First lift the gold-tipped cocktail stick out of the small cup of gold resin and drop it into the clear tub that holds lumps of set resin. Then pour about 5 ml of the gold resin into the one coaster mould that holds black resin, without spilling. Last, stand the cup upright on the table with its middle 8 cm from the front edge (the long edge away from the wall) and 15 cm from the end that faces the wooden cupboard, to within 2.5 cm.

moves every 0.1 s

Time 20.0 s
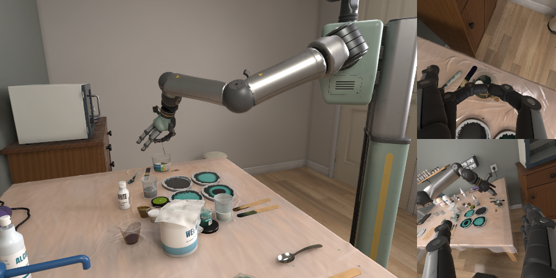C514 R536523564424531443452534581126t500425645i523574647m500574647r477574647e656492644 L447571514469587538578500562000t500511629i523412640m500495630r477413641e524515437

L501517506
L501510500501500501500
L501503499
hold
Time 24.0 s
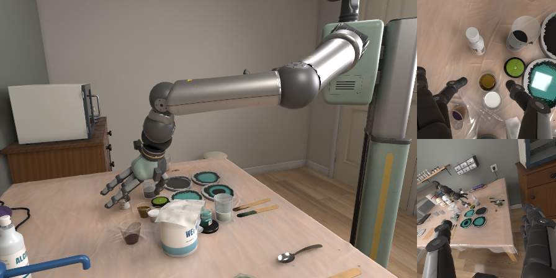C514 R536523564424531443452534581126t500425645i523574647m500574647r477574647e656492644 L453584415469590530580508560072t500546645i523397629m500456647r477398629e548507388

hold
hold
L502499500
hold
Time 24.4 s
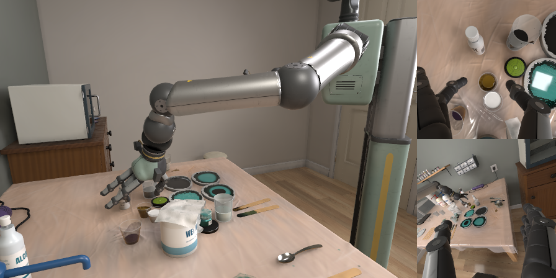C514 R536523564424531443452534581126t500425645i523574647m500574647r477574647e656492644 L453584415469590529580508560072t500546645i523397629m500456647r477398629e548507388

Lt500501500
L502503500t500497500m500504500
L502509500499500501500t500496500m500505500
L502514500m500505500e500504502
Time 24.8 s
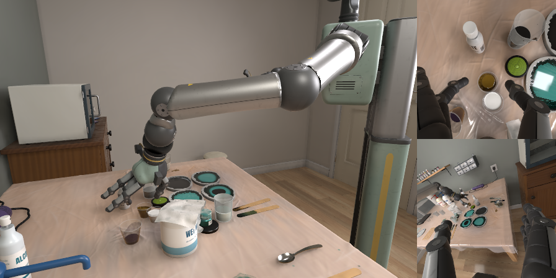C514 R536523564424531443452534581126t500425645i523574647m500574647r477574647e656492644 L453587415468590529580509560067t500544645i523397629m500460647r477398629e549508388

L502517500t500496500m500505500e499505503
L501516500t500496500m500505500
L502514500t500495500m500505500
L501508500t500495500m500505500
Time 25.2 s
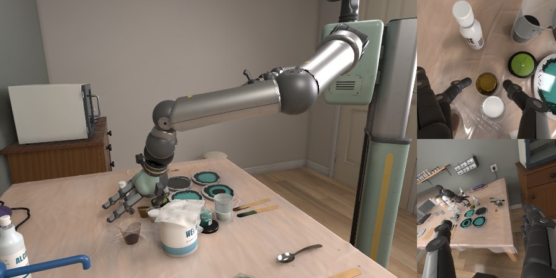C514 R536523564424531443452534581126t500425645i523574647m500574647r477574647e656492644 L454594415468590529580509560057t500539645i523397629m500465647r477398629e548510389

L502503501t500495500m500505500
Lt500495500m500505500
Lt500495500m500505500
Lt500495500m500505500
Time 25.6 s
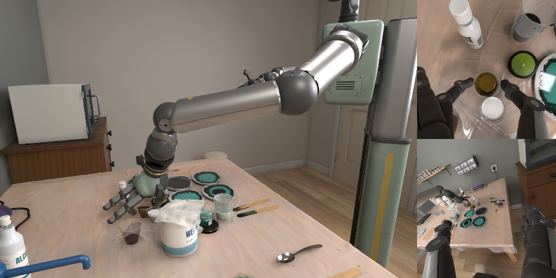C514 R536523564424531443452534581126t500425645i523574647m500574647r477574647e656492644 L454595415468590529580509560046t500534645i523397629m500471647r477398629e548510390

Lt500494500m500506500
Lt500494500m500506500
Lt500494500m500506500
Lt500494500m500506500
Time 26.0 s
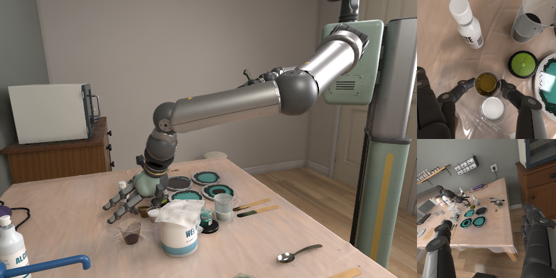C514 R536523564424531443452534581126t500425645i523574647m500574647r477574647e656492644 L454595415468590529580509560036t500529646i523397629m500476647r477398629e548510390

Lt500498499m500503499
Lt500495498i500503502m500508497r500504503
Li500505505r500506505
Lt500494499i500506505m500508498r500506505
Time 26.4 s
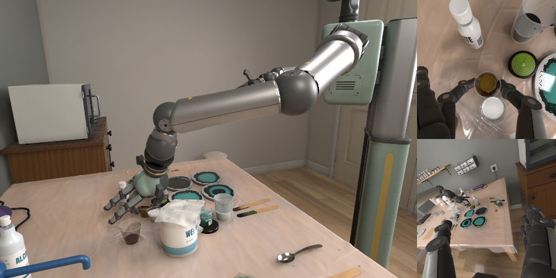C514 R536523564424531443452534581126t500425645i523574647m500574647r477574647e656492644 L454595415468590529580509560033t500528645i523400632m500477646r477402633e548510390

Li500506505r500506505
Li500506505r500506505
L501494500i500506505r500506504
L501488500
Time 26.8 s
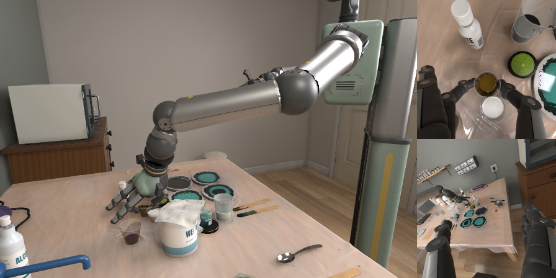C514 R536523564424531443452534581126t500425645i523574647m500574647r477574647e656492644 L454593415468590529580509560033t500528645i523407637m500477647r477409638e548510389

L501480500i500501500r500501501
L502475500i500499499r500503502
L501475500
L501480501i500503501r500500499
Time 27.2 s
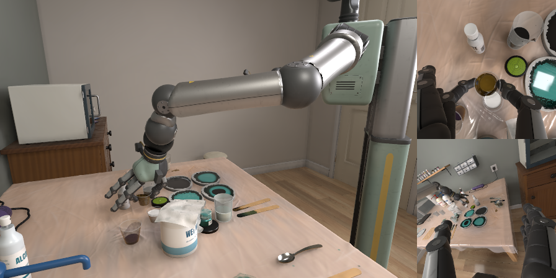C514 R536523564424531443452534581126t500425645i523574647m500574647r477574647e656492644 L454584415468590528580509560033t500528645i523407637m500477647r477412640e549506387

L501488500i500503502r500500499
Li500504502r500501500
Li500503502
hold
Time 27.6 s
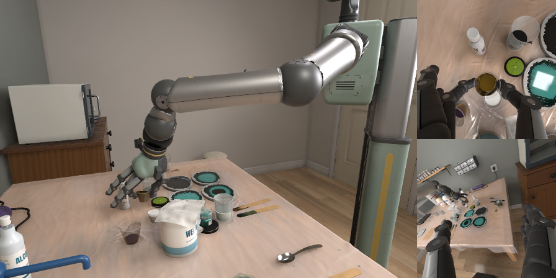C514 R536523564424531443452534581126t500425645i523574647m500574647r477574647e656492644 L454582415468590529580509560033t500528645i523412640m500477647r477412640e549505387

L502499501
L502496503500502501500
L503492507499504501500
L505488513497507501500
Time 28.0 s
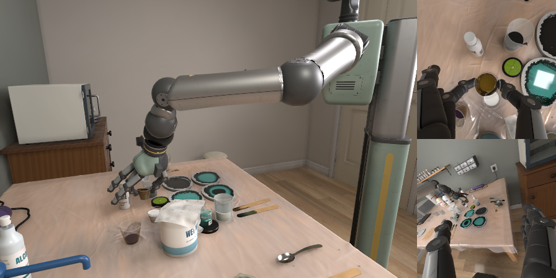C514 R536523564424531443452534581126t500425645i523574647m500574647r477574647e656492644 L454580417469590529582511556033t500528645i523413641m500477647r477413640e549505386

L507485519495510502500
L508484524494513502500
L509483529494516503500
L509486532494517503500
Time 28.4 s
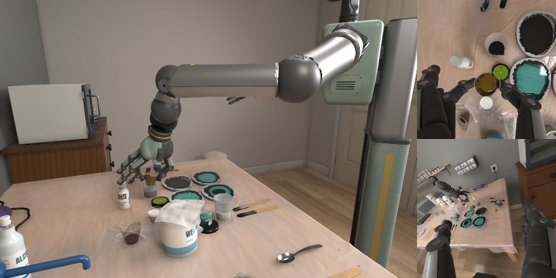C514 R536523564424531443452534581126t500425645i523574647m500574647r477574647e656492644 L457574428471592527591518536033t500528645i523413641m500477647r477413640e548503387

L510490532493517503500
L510493532493517503500
L510496531493517503500
L509498531493517503500
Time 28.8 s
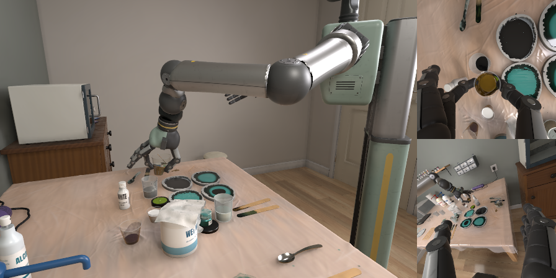C514 R536523564424531443452534581126t500425645i523574647m500574647r477574647e656492644 L461572442474593524596525509033t500528645i523413641m500477647r477413640e545505390

L509501531493517503500e489500512
L510504531494517503500e488498512
L510507532493518503500e488503515
L510512531493517503500e488502515
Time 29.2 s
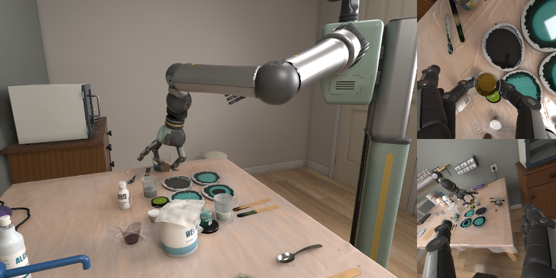C514 R536523564424531443452534581126t500425645i523574647m500574647r477574647e656492644 L464575456476595521594528481033t500528645i523413641m500477647r477413640e540505395

L509517531494516503500
L508519527494514502500
L508520523495512502500
L506516516497509502500
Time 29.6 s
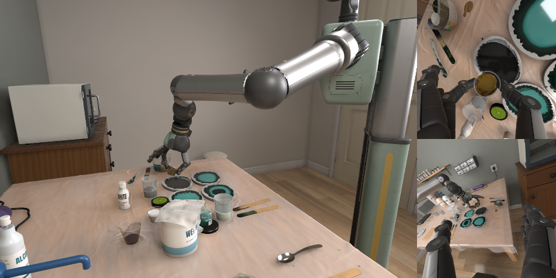C514 R536523564424531443452534581126t500425645i523574647m500574647r477574647e656492644 L467583467477596518587529460033t500528645i523413641m500477647r477413640e536508402

L504512510498506501500
L503507504499503501500
hold
L501499500
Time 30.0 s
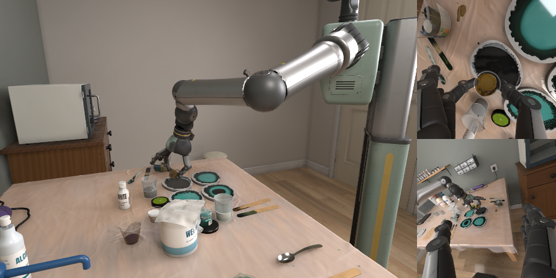C514 R536523564424531443452534581126t500425645i523574647m500574647r477574647e656492644 L468586468477596518585529456033t500528645i523413641m500477647r477413640e536510404

L501498500500500500500
L501499500
hold
hold
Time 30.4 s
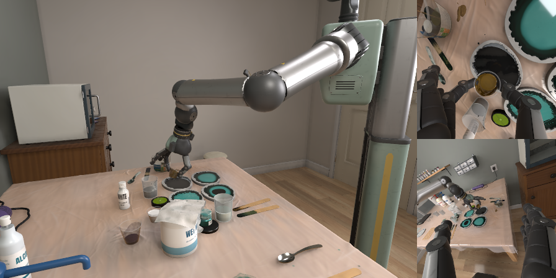C514 R536523564424531443452534581126t500425645i523574647m500574647r477574647e656492644 L468586469477596518585529456033t500528645i523413641m500477647r477413640e536510404

hold
hold
hold
hold
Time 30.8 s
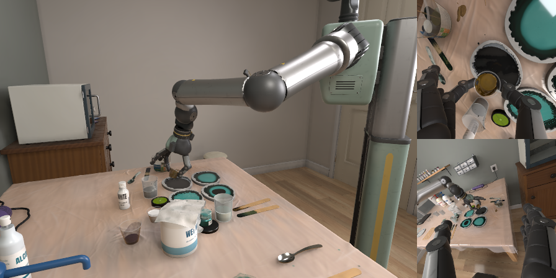C514 R536523564424531443452534581126t500425645i523574647m500574647r477574647e656492644 L468586469477596518585529456033t500528645i523413641m500477647r477413640e536510404

hold
L500499500497500504500
L500500500494500508500
L500501500491499511500
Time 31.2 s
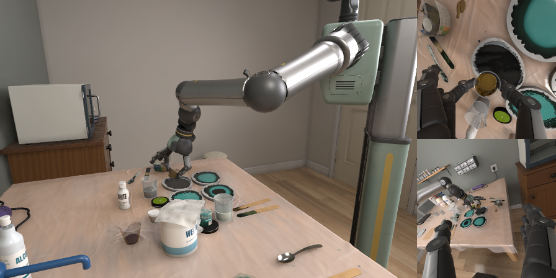C514 R536523564424531443452534581126t500425645i523574647m500574647r477574647e656492644 L467586468469594512583532454033t500528645i523413641m500477647r477413640e536511404

L501502500490499514500
L502502502490500515500
L503502501489500515500
L504501502489500515500
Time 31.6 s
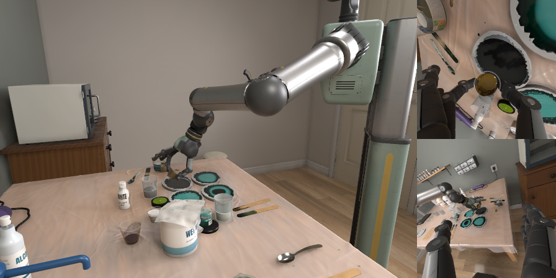C514 R536523564424531443452534581126t500425645i523574647m500574647r477574647e656492644 L467587469449586497574542448033t500528645i523413641m500477647r477413640e537513404

L504500502490500514500
L505499502490500514500
L505499502489499515500
L504499502490499514500
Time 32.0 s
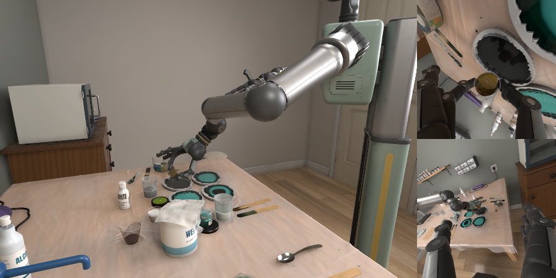C514 R536523564424531443452534581126t500425645i523574647m500574647r477574647e656492644 L468587470432571484565548441033t500528645i523413641m500477647r477413640e537517407

L504498501491500512500
L504497501492500510500
L503497501494500508500
L502498500497500505500
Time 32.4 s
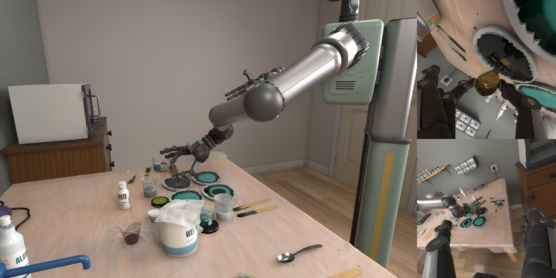C514 R536523564424531443452534581126t500425645i523574647m500574647r477574647e656492644 L469586470423559477558550435033t500528645i523413641m500477647r477413640e536518409

hold
hold
hold
hold
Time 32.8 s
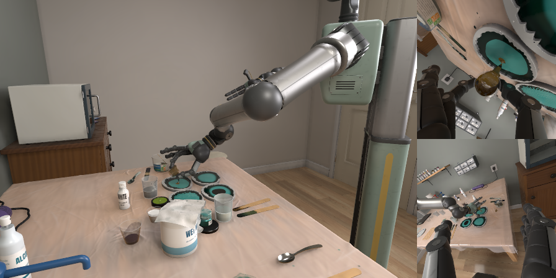C514 R536523564424531443452534581126t500425645i523574647m500574647r477574647e656492644 L469586470422559477557550435033t500528645i523413641m500477647r477413640e536517409

hold
hold
hold
hold
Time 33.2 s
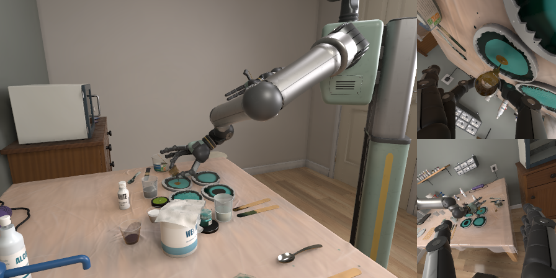C514 R536523564424531443452534581126t500425645i523574647m500574647r477574647e656492644 L469586470422559477557550435033t500528645i523413641m500477647r477413640e535517409

hold
hold
hold
hold
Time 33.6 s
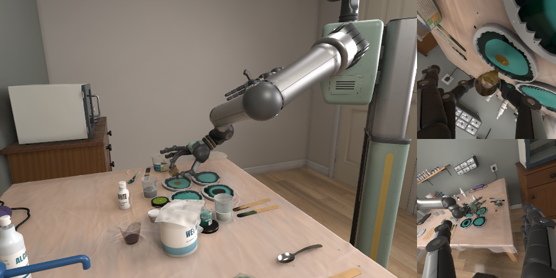C514 R536523564424531443452534581126t500425645i523574647m500574647r477574647e656492644 L469586470422559477557550435033t500528645i523413641m500477647r477413640e536517409

hold
L500500500502500497500
L499500499505500493500e503503497
L498501498508500489500
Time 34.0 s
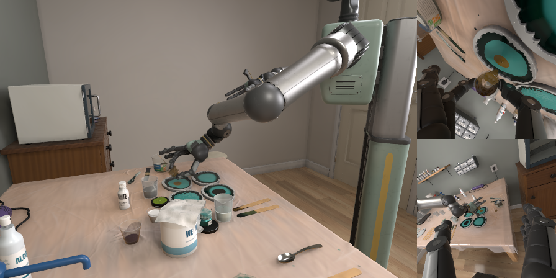C514 R536523564424531443452534581126t500425645i523574647m500574647r477574647e656492644 L469587470427565480561549438033t500528645i523413641m500477647r477413640e536518408

L497501497510500487500
L497500497511500486500
L497499497511500486500
L497498497511500485500
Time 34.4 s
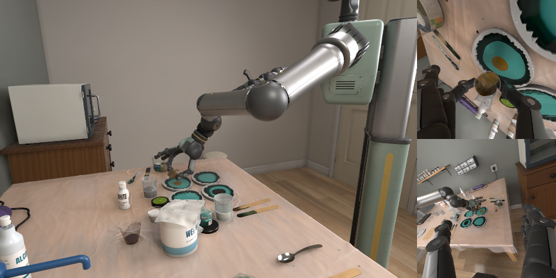C514 R536523564424531443452534581126t500425645i523574647m500574647r477574647e656492644 L468588469443582492571545446033t500528645i523413641m500477647r477413640e538516405

L498497498510501485500
L498497498511501485500
L498497498511500486500
L498496498511500486500
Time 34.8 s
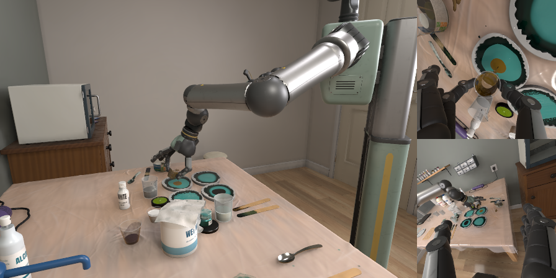C514 R536523564424531443452534581126t500425645i523574647m500574647r477574647e656492644 L467587468462592507580536452033t500528645i523413641m500477647r477413640e537513404

L498496499511500486500
L503496502510500486500
L509495507509500487500
L518493518507498491500e494493504
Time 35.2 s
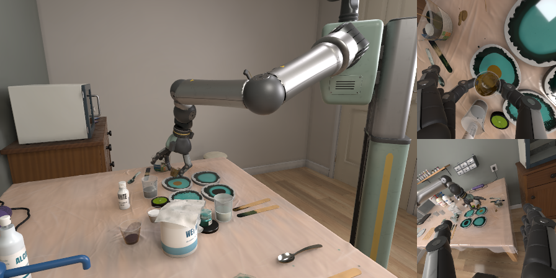C514 R536523564424531443452534581126t500425645i523574647m500574647r477574647e656492644 L469585471481596521587526458033t500528645i523413641m500477647r477413640e536512405

L526492527506497494500e495492502
L532493532505497495500e495493503
L534496532505497494500e496498505
L534497533505497494500e496503508
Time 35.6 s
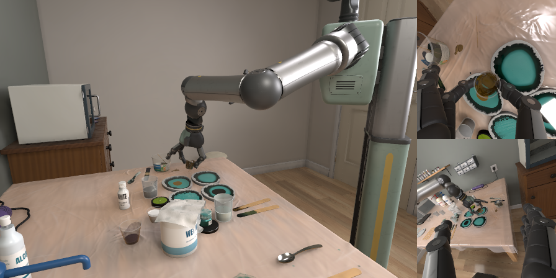C514 R536523564424531443452534581126t500425645i523574647m500574647r477574647e656492644 L483583485488595527591522464033t500528645i523413641m500477647r477413640e534509406

L533498533505497494500e496501507
L533499533505497494500e496503509
L532499532505497495500e497507510
L532502530505497495500e498510511
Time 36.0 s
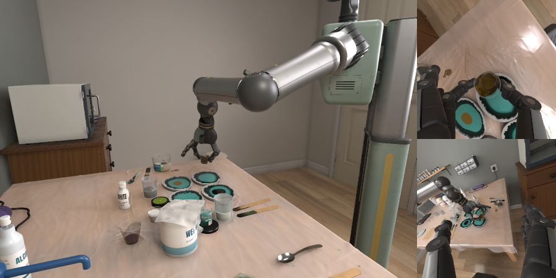C514 R536523564424531443452534581126t500425645i523574647m500574647r477574647e656492644 L497583500494594534594517470033t500528645i523413641m500477647r477413640e533511409

L530502529504497495500
L527503526504498495500
L524505523504498496500
L521508520504498497500
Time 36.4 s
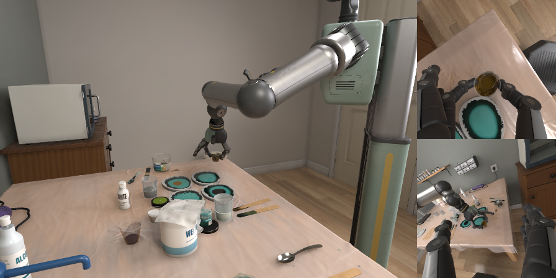C514 R536523564424531443452534581126t500425645i523574647m500574647r477574647e656492644 L508585511499592539596512474033t500528645i523413641m500477647r477413640e532516414

L519509518503498497500
L518511516503498497500
L516511515503499497500
L512511511
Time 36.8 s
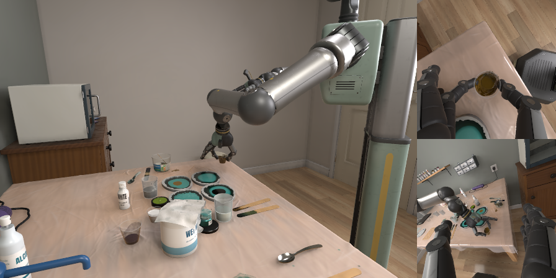C514 R536523564424531443452534581126t500425645i523574647m500574647r477574647e656492644 L515591519502591542597509477033t500528645i523413641m500477647r477413640e533521417

L507510507501499499500
L503509502
L501507500
hold
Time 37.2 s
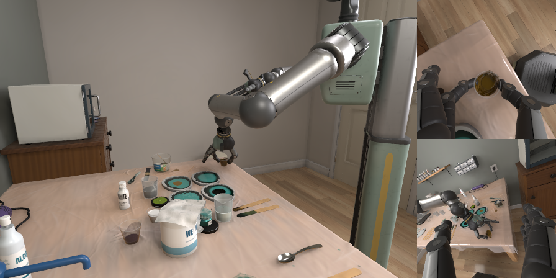C514 R536523564424531443452534581126t500425645i523574647m500574647r477574647e656492644 L516594520502590543597508478033t500528645i523413641m500477647r477413640e534524418

L501500499
hold
hold
hold
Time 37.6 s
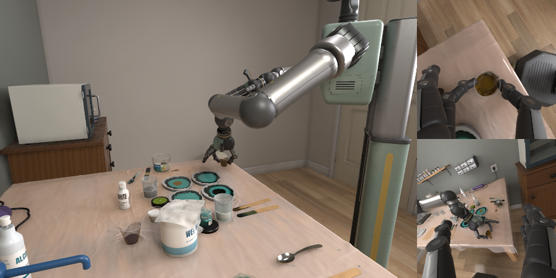C514 R536523564424531443452534581126t500425645i523574647m500574647r477574647e656492644 L516594520502590543597509478033t500528645i523413641m500477647r477413640e534524418

hold
hold
hold
Lt500496499m500506499
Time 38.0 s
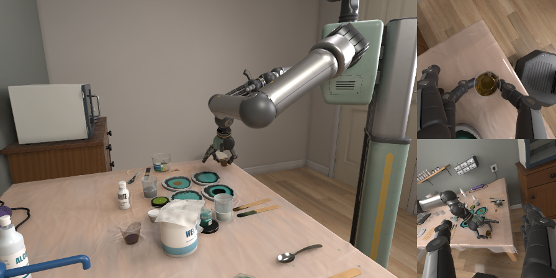C514 R536523564424531443452534581126t500425645i523574647m500574647r477574647e656492644 L516594520502590543597509478033t500528645i523413641m500477647r477413640e534524418

Lt500499500m500502500
Lt500501500m500499500
hold
Lt500501500
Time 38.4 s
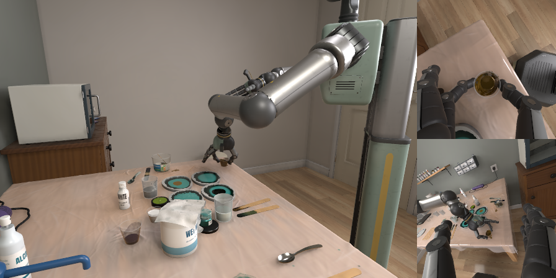C514 R536523564424531443452534581126t500425645i523574647m500574647r477574647e656492644 L516594520502590543597509478036t500529645i523413641m500475647r477413640e534524418

Lt500501500m500499500
Lt500503500m500497500
Lt500507500i500495497m500492500r500495497
Lt500509500i500490493m500490500r500491494
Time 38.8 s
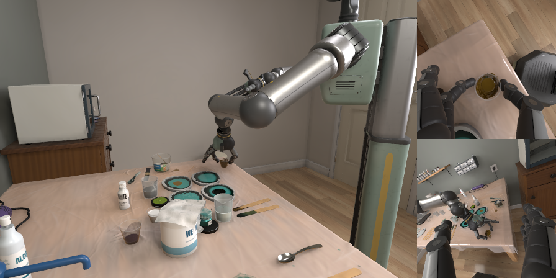C514 R536523564424531443452534581126t500425645i523574647m500574647r477574647e656492644 L516594520502590543597509478045t500533645i523411639m500471647r477410639e534524418

Lt500511500i500488492m500489500r500490493
Lt500507500i500490492r500491493
Li500493495r500493495
Lr500495496
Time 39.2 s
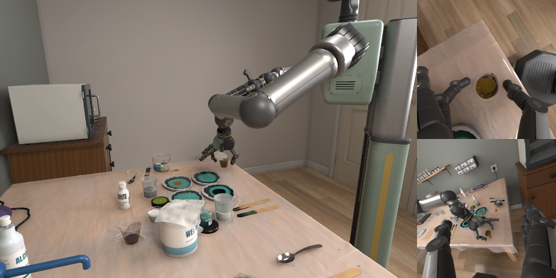C514 R536523564424531443452534581126t500425645i523574647m500574647r477574647e656492644 L516594520502590543597509478061t500540645i523399631m500462647r477399631e534524418

Li500498498r500497498
Li500499499
Li500499499r500498498
hold
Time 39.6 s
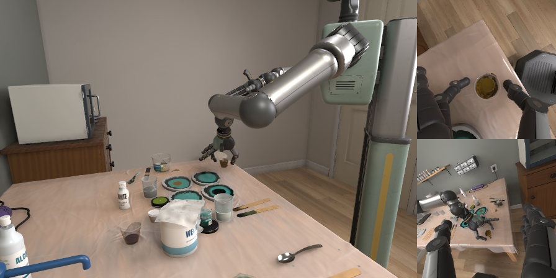C514 R536523564424531443452534581126t500425645i523574647m500574647r477574647e656492644 L516594520502590543597509478062t500541645i523398629m500462647r477399630e534524418

hold
L501498500
L501493500
L500486499501500500500
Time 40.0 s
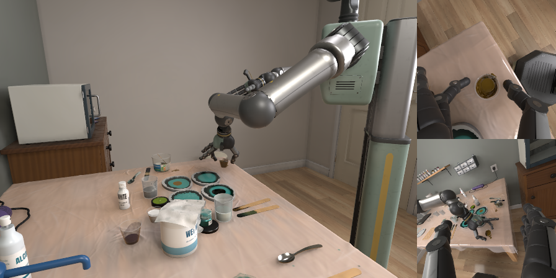C514 R536523564424531443452534581126t500425645i523574647m500574647r477574647e656492644 L516592520502590543597509478062t500541645i523398629m500462647r477399631e534523418

L500478498502500500500r500497497
L501471496502500500500
L501466491503500500500
L500463486504500500500
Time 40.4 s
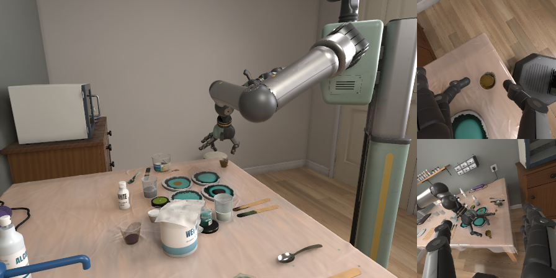C514 R536523564424531443452534581126t500425645i523574647m500574647r477574647e656492644 L516579518501588547597510479062t500541645i523398629m500462647r477399631e534519414

L500466483503501500500
L500470483503501500500
L500479488
L500486492501500499500
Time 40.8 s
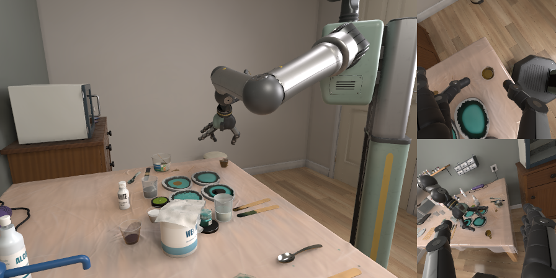C514 R536523564424531443452534581126t500425645i523574647m500574647r477574647e656492644 L516568511502587550597511478062t500541645i523398629m500462647r477399631e535512406

hold
L500498499
L501499500
hold
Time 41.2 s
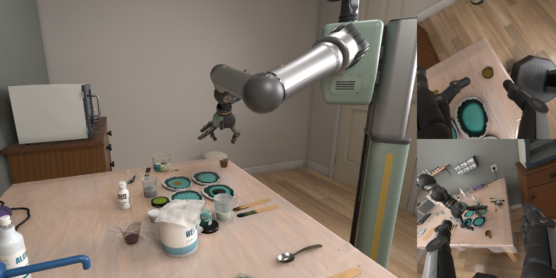C514 R536523564424531443452534581126t500425645i523574647m500574647r477574647e656492644 L516567511502586550597510478062t500541645i523398629m500462647r477399631e535511406

hold
hold
hold
hold
